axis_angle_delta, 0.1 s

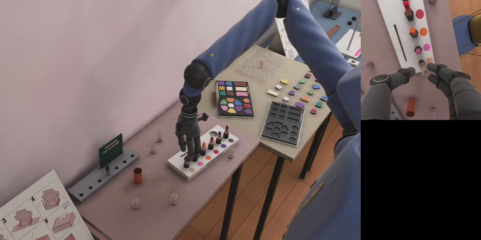R 639 -109 104, -3 4 -100, -88 47 4, 28, tips 0 -25 176, 15 23 177, -15 28 178. Camera 105 819 1211, 39 -64 -66, -83 -56 4

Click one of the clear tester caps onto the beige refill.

position: 0.0 0.0 0.0; gripper: 3.5; thumb: 0.0 -0.2 0.0; index: 0.0 0.8 0.1; middle: 0.0 0.3 0.0
